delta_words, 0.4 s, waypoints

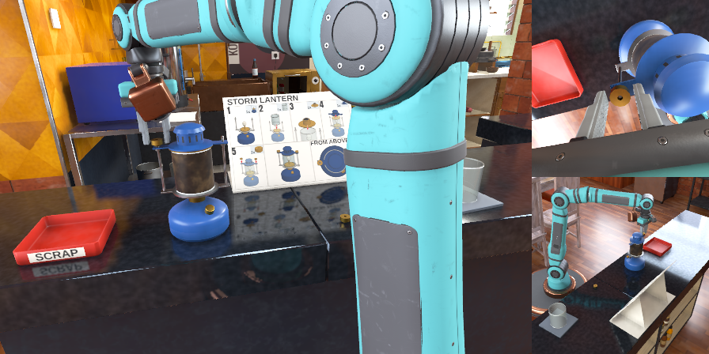R -247 188 743, 0 100 0, 99 0 14, 34. Camera 1224, -1 36 93, 100 3 0

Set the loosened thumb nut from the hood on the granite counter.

R up 1 cw 56
